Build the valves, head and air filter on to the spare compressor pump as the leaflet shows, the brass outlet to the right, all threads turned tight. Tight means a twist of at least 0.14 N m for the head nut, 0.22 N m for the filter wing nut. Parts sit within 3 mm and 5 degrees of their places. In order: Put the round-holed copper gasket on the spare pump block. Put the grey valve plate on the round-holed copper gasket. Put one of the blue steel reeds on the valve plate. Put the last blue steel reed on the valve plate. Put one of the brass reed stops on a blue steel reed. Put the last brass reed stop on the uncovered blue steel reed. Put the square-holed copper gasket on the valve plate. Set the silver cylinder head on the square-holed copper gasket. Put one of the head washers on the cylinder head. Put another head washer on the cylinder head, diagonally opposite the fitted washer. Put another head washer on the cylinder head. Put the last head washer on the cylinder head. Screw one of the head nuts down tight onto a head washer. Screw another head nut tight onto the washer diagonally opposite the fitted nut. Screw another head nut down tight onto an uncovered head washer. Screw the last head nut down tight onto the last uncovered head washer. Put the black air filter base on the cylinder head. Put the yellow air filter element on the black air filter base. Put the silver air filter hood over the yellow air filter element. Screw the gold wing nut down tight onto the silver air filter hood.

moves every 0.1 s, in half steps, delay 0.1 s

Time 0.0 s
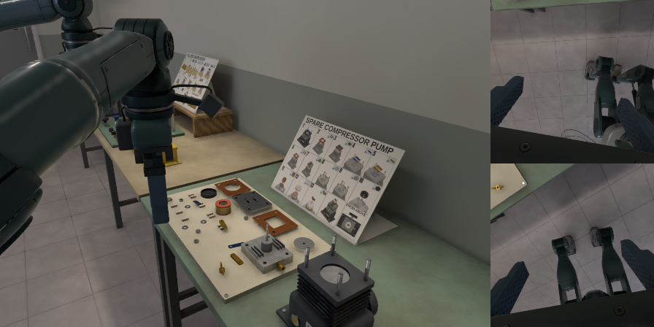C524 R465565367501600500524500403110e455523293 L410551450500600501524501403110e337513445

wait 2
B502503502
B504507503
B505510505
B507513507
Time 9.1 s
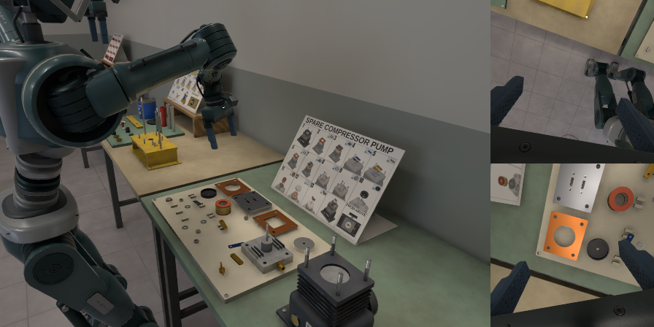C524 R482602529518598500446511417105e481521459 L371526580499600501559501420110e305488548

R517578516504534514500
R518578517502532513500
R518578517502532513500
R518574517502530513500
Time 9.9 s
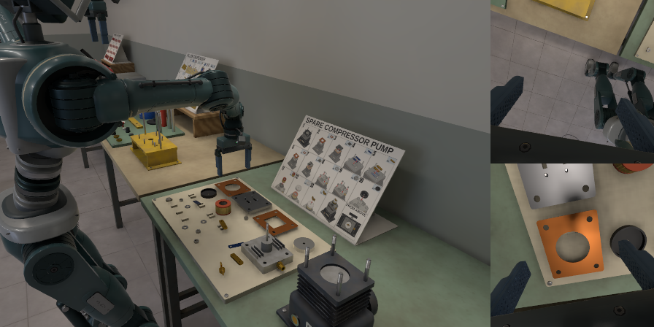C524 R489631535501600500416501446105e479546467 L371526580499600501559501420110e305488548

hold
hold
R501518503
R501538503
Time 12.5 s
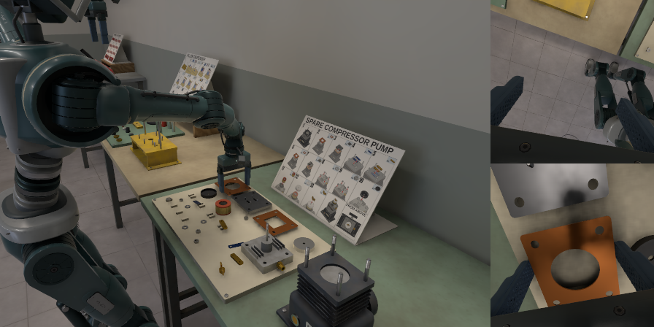C524 R489647536501600501414501449096e474558470 L371526580499600501559501420110e305488548

R521450430
R530454409
R531458403
R531460399
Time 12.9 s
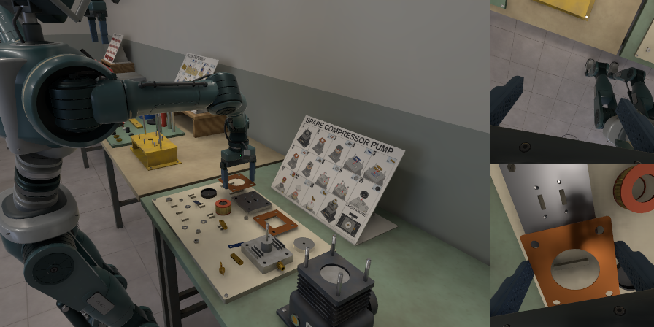C524 R494637522501600501414502449096e485546459 L371526580499600501559501420110e305488548

R531462399
R532462397499500502500e529476393
R532462397
R533462400
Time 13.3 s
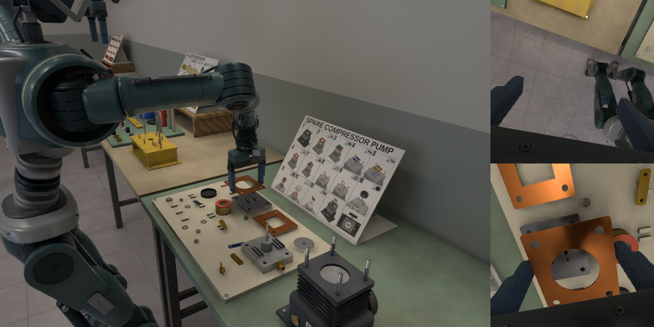C524 R501629501501600501414501448096e492537438 L371526580499600501559501420110e305488548

R532462401
R532462401e497492390
R533462400
R533462400
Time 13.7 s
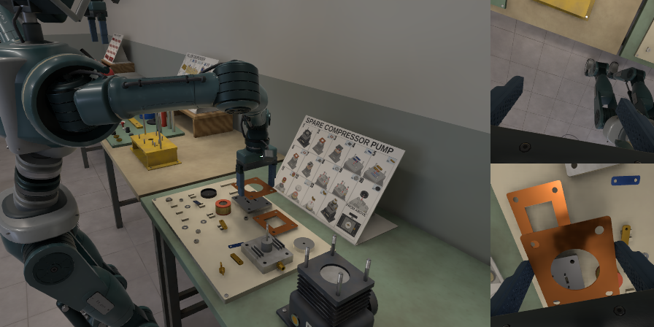C524 R508622483501600501414502448096e494534416 L371526580499600501559501420110e305488548

R532462401499500502500
R531462403
R532462401
R532462401e464514415
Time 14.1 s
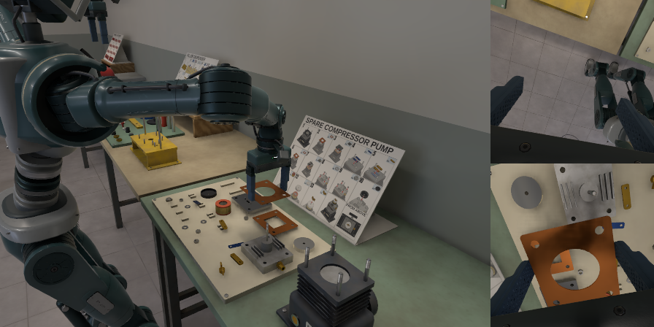C524 R516613459501600501414501448096e489533395 L371526580499600501559501420110e305488548

R532462401
R532462401
R534462402
R534462402
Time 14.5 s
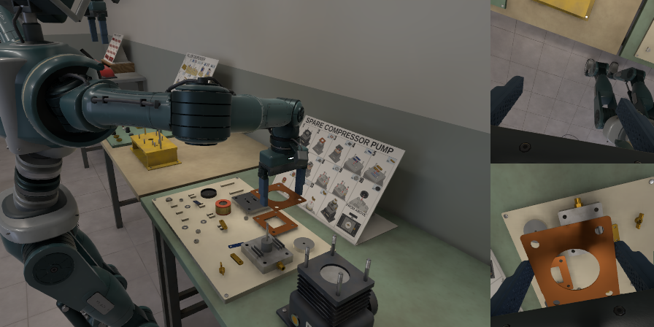C524 R522605439501600500414501449096e481535378 L371526580499600501559501420110e305488548

R535462401
R533462400
R532464401
R535466401
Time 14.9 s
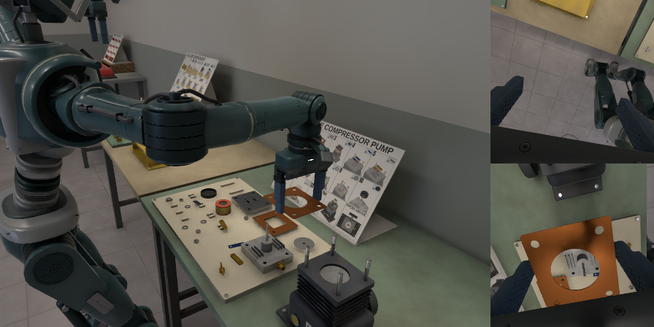C524 R529598420501600500414501449096e474538368 L371526580499600501559501420110e305488548

R536472399
R535482396
R535490396
R533504404
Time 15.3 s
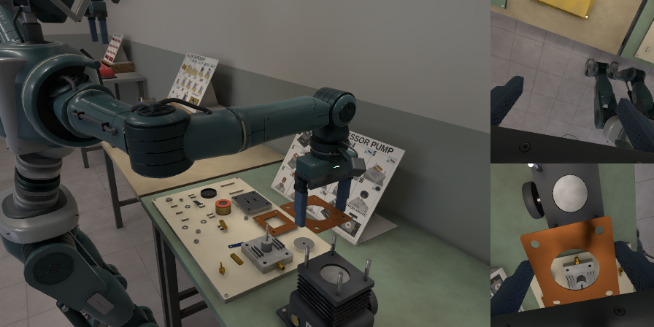C524 R536592399501600500414501449096e469541363 L371526580499600501559501420110e305488548

R528518417
R517530450
R507532479
R502522496
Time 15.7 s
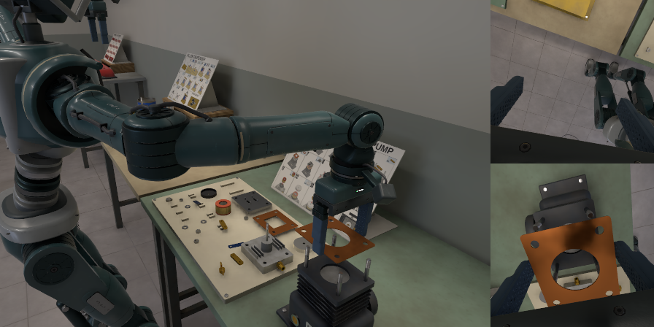C524 R542596382500600500414500449096e468541363 L371526580499600501559501420110e305488548

hold
hold
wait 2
R505506498
R509512496501500498500
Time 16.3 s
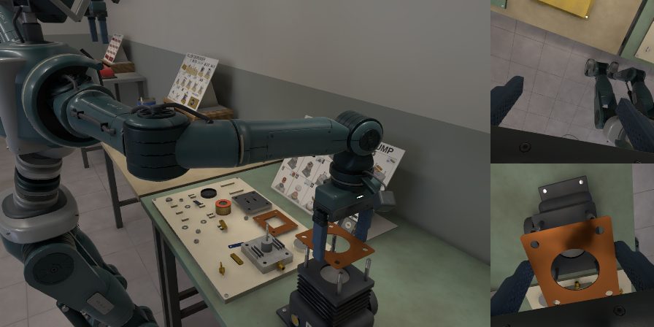C524 R542598382501600500414500449096e468542363 L371526580499600501559501420110e305488548

R510514494
R507510495
R504506497
hold
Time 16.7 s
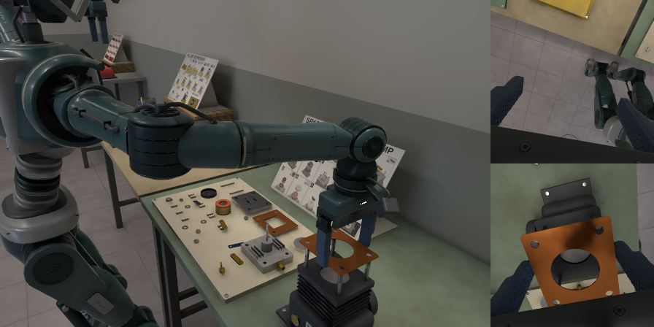C524 R544600381501600500414501449096e469541364 L371526580499600501559501420110e305488548

hold
hold
R500504500500502500500
R500510500
R500518500
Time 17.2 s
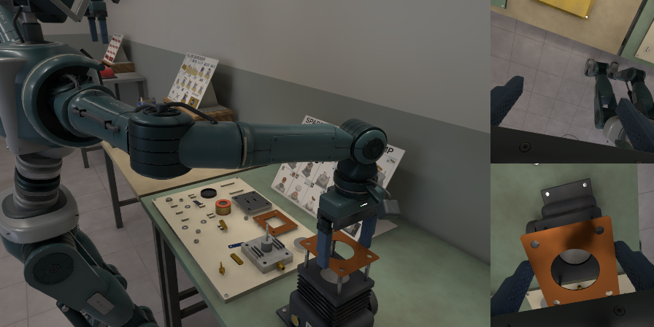C524 R544601381501600500414501449096e469541364 L371526580499600501559501420110e305488548

R500522500
R500530500
R500534500
R500536500
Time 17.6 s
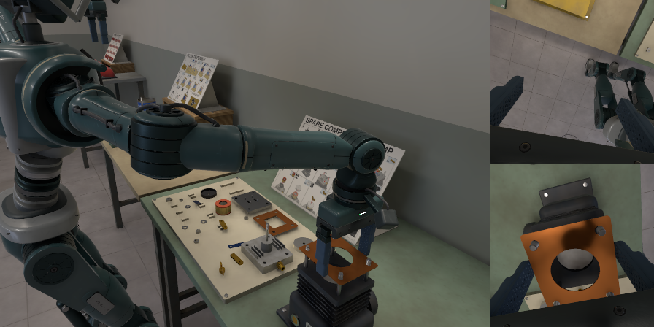C524 R544606381501600500414501449096e470542364 L371526580499600501559501420110e305488548

R500534500
R500526500
R500518500
hold
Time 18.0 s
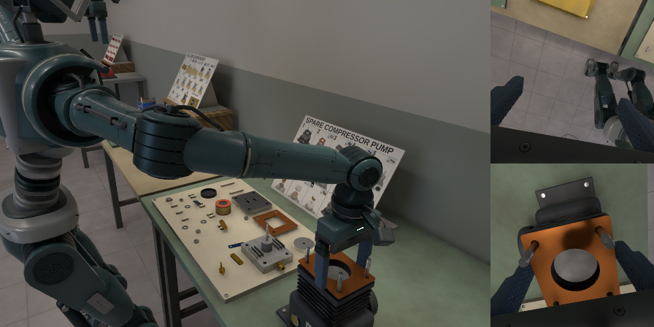C524 R544613381501600500414501449096e471542365 L371526580499600501559501420110e305488548

hold
hold
R500500500500500500509
hold
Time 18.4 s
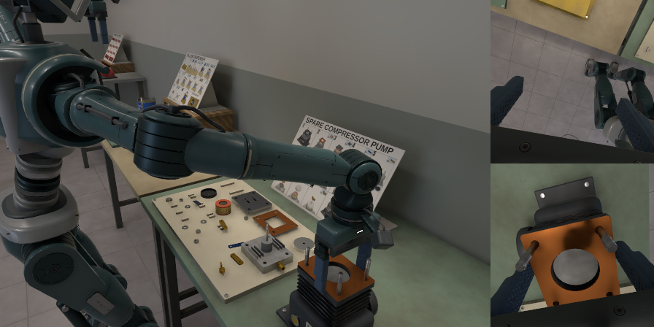C524 R544614381501600500414501449096e471542365 L371526580499600501559501420110e305488548

hold
hold
R500490500
R500470500
R499444506
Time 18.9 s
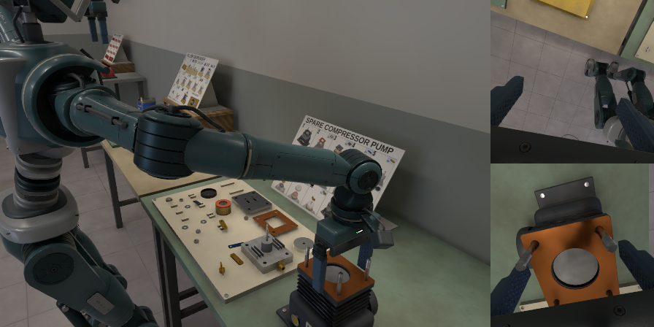C524 R544614381501600500414501449105e471542365 L371526580499600501559501420110e305488548

R496422516
R489424542
R478446572
R471476593
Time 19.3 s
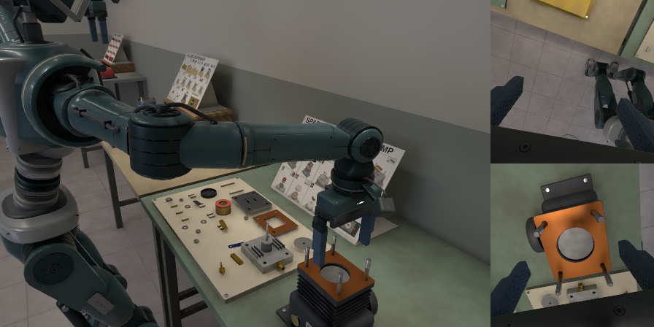C524 R543600385502600500414501449105e469541364 L371526580499600501559501420110e305488548

R469498601
R470514604
R470522604
R471528602e527490530
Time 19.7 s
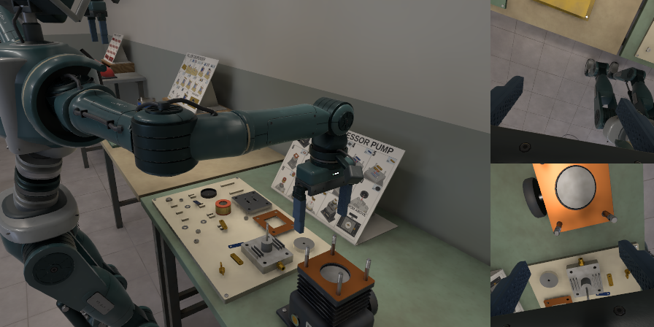C524 R537597402502600500414501449105e471541365 L371526580499600501559501420110e305488548

R469532601e530486537
R470532599
R470532599
R470532599
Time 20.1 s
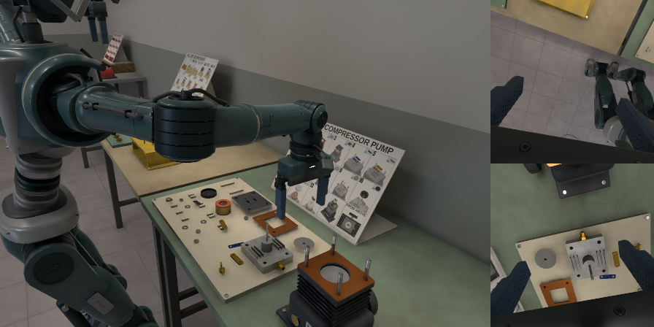C524 R530604426502600500414501449105e477539372 L371526580499600501559501420110e305488548

R470532599
R470532599
R472532600499500502500
R472532600e536498578
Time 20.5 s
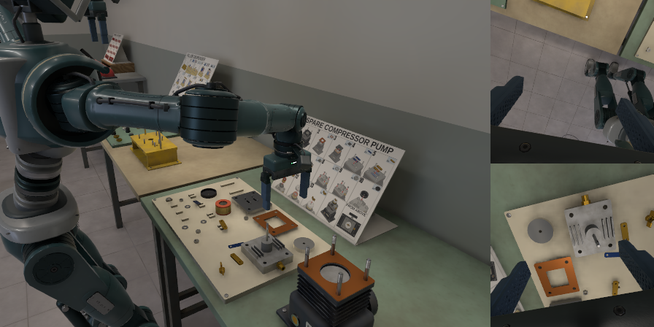C524 R524611447501600500414501449105e485538384 L371526580499600501559501420110e305488548

R472532600e532502580
R471530598e527506582
R470532599e522508586
R473532599
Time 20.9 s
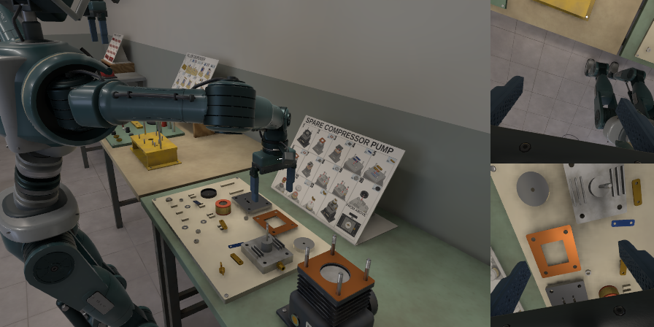C524 R517617468500600500414500449105e492539401 L371526580499600501559501420110e305488548

R472530600
R472532600
R472532600
R474530597
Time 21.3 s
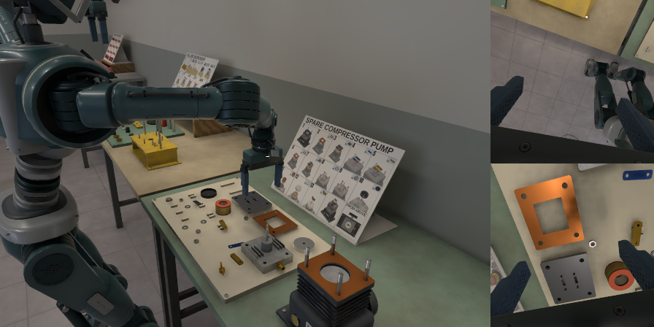C524 R512623486500600500414500449105e494542420 L371526580499600501559501420110e305488548

R475530591
R478524576
R483518557
R489510533
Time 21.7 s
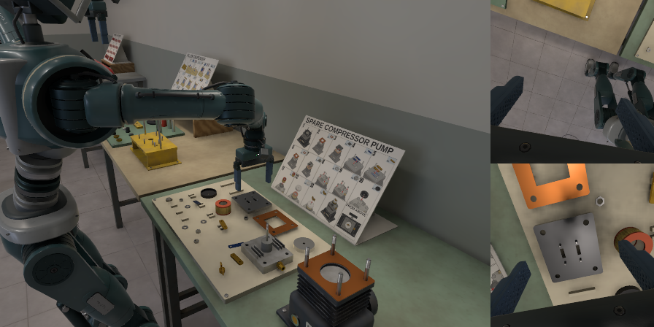C524 R506630506500600500414500449105e492548438 L371526580499600501559501420110e305488548

hold
hold
hold
R502518501
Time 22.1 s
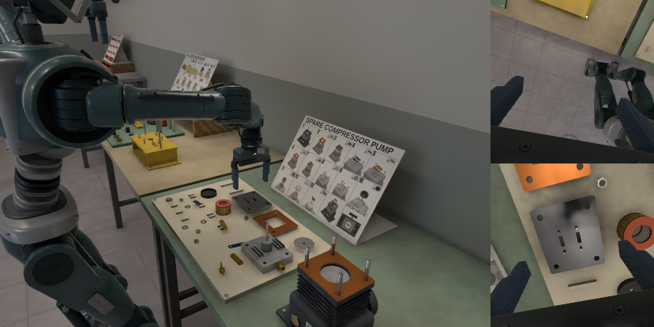C524 R504632512500600500414500449105e491549442 L371526580499600501559501420110e305488548

R504540500501500498500
R503554499
R503556499503500499500
R502550501
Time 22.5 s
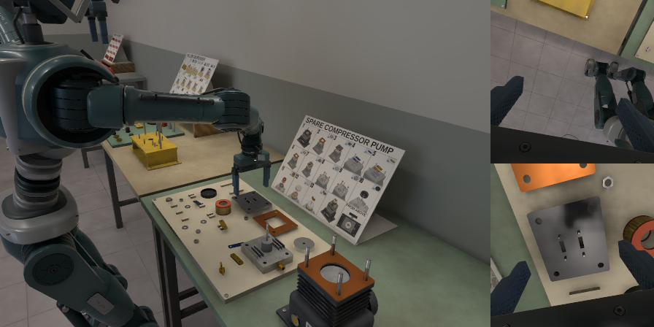C524 R504638512500600500414501449105e490553444 L371526580499600501559501420110e305488548

R500542500
R499530502
R500520500
R502510501
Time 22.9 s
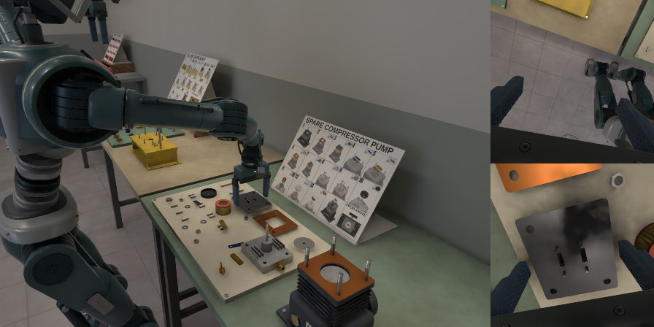C524 R504647512500600501414501449105e489558445 L371526580499600501559501420110e305488548

hold
R500500500
hold
R501500498500500500460
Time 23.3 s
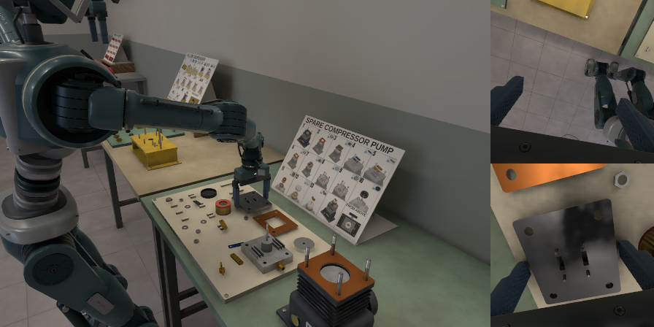C524 R504649512500600501414501449105e488559446 L371526580499600501559501420110e305488548

R500500500500500500460
R500500500500500500460
R500500500500500500460
R500496500500500500490
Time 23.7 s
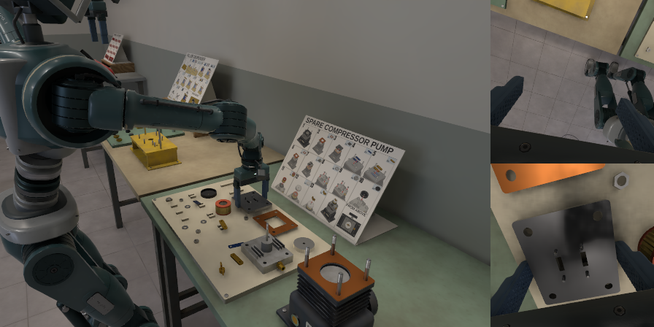C524 R504649512500600501414501449096e488559446 L371526580499600501559501420110e305488548

R500478500500500500490
R501454498500500500490e509464487
R506424489
R509406471
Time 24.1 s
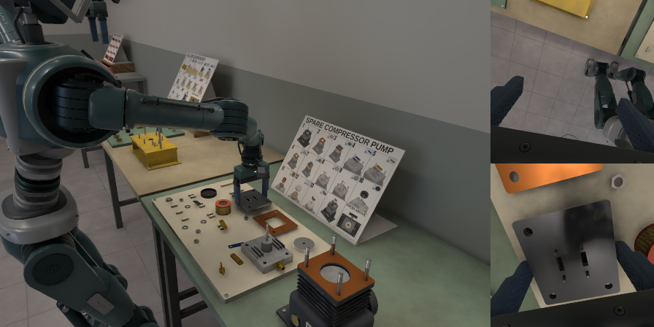C524 R504645512500600501414501449096e489556445 L371526581499600501559501420110e305488548

R515408447
R520422424
R524442408
R526454403
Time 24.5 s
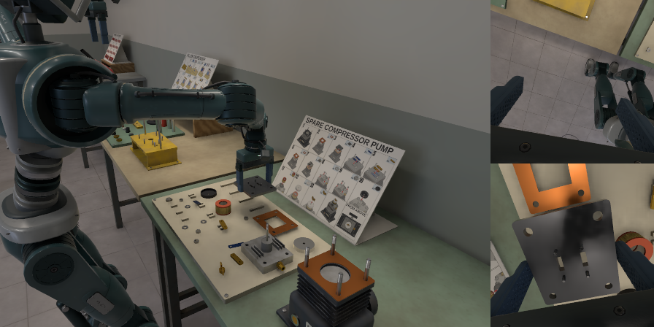C524 R507628502501600501414501449096e494545432 L371526581499600501559501420110e305488548

R527460399
R528460397
R528462397e487478409
R528462400e481478413
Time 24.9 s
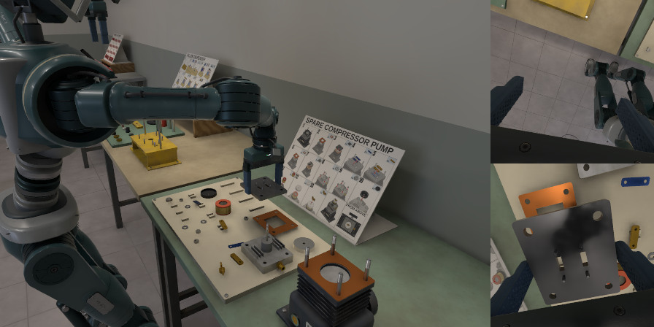C524 R513620481501600501414501449096e494540411 L371526580499600501559501420110e305488548

R527460401
R528460400
R528460400
R528462400
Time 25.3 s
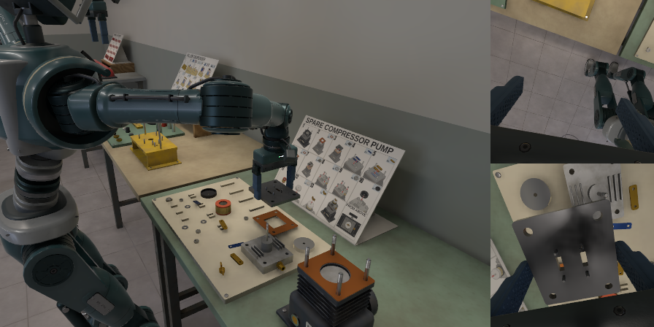C524 R519613463501600501414501449096e489537393 L371526580499600501559501420110e306489548

R527462401
R528462400
R528462400e462500444
R528462400499500502500
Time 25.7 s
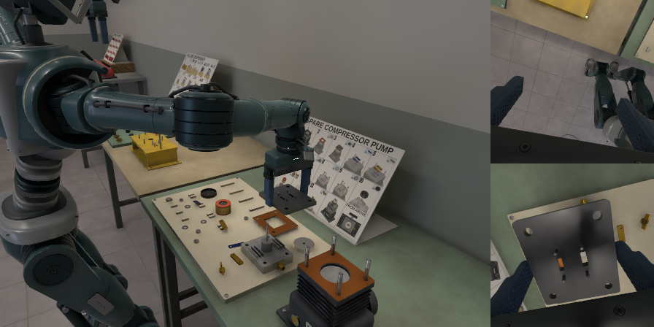C524 R526605439501600501414501449096e481538378 L371526580499600501559501420110e306489548

R527462401
R527462401
R528464400
R529470398
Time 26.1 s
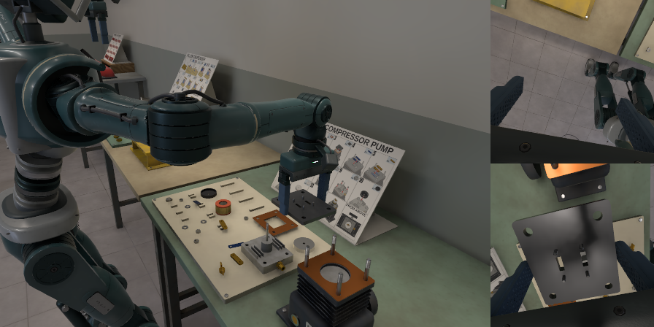C524 R532598418500600501414500449096e474539368 L371526580499600501559501420110e305488548

R530480396
R529488398
R526502403
R522514416
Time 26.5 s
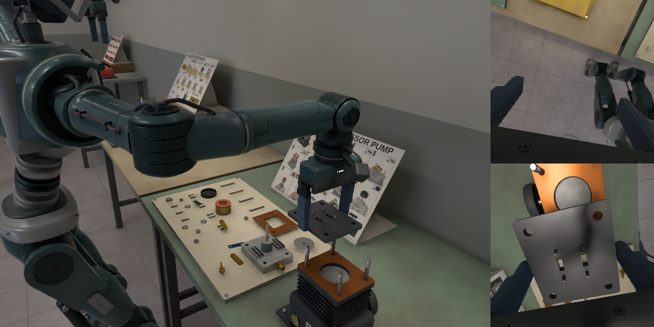C524 R538594396500600501414500449096e469541364 L371526580499600501559501420110e305488548

R514526448
R508528481
R500518500
hold
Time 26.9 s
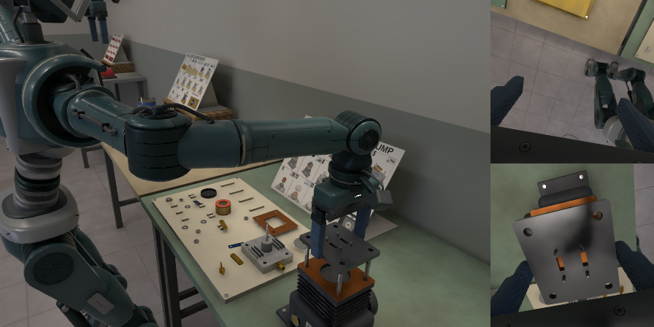C524 R542599384500600500414500449096e469542363 L371526580499600501559501420110e305488548

R499496502
hold
hold
R500502500
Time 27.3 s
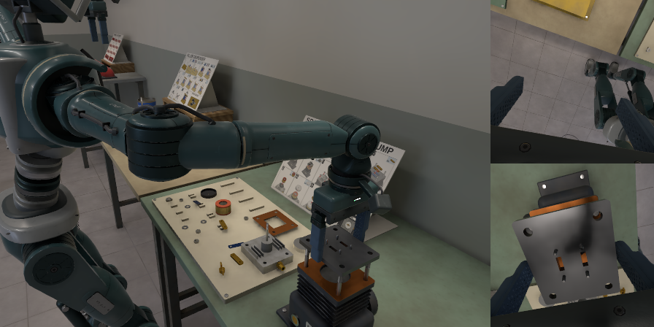C524 R542600384500600500414500449096e469542363 L371526580499600501559501420110e305488548

R500508500501500498500
R498514499
R498516499
R500524500
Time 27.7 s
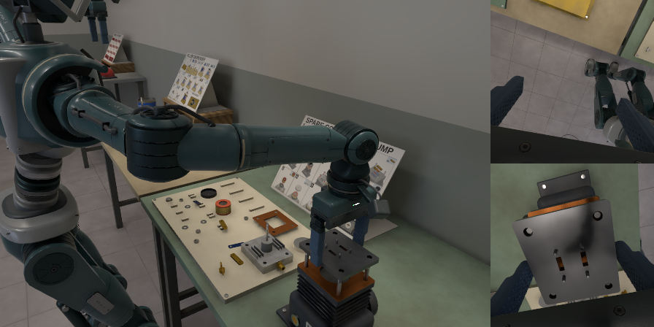C524 R542603384501600501414501449096e469542363 L371526580499600501559501420110e305488548

R500530500
R499534502
R499532502
R500522500
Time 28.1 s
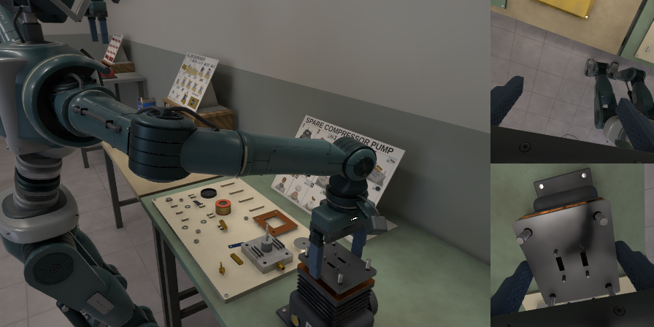C524 R542611385501600501414501449096e469542364 L371526580499600501559501420110e305488548

R498512499
R498504499
hold
hold
R500498500
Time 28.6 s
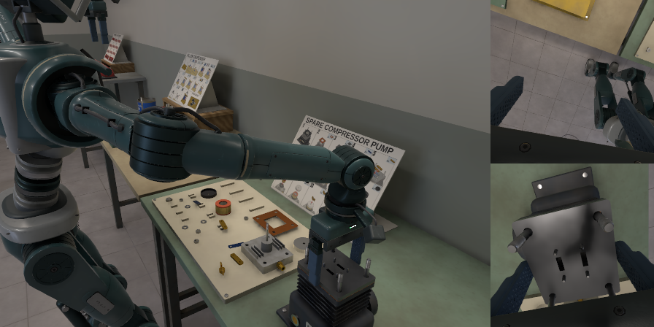C524 R542614384501600501414501449096e470543364 L371526580499600501559501420110e305488548

R500502500500500500510
R500502500500500500508
hold
hold
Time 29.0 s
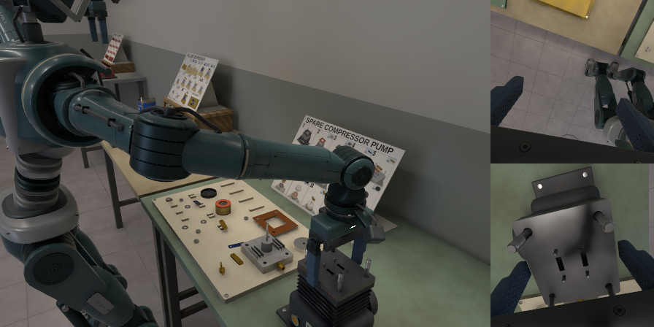C524 R542614385501600501414501449104e470543364 L371526580499600501559501420110e305488548

R500496500
R500478500
R498454504
R491428513
R482416529498500499500
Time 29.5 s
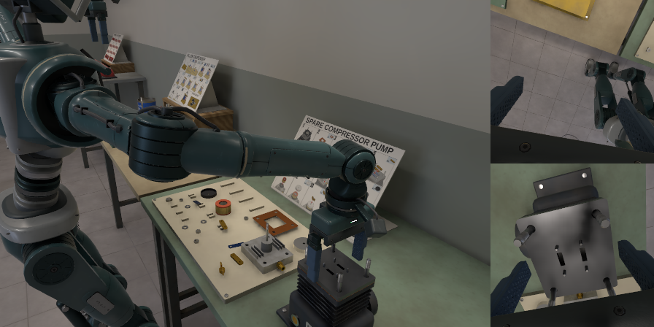C524 R542609385501600501414501449104e469542364 L371526580499600501559501420110e305488548

R466436556
R449466579496502500500
R440496593
R438512596496502500500
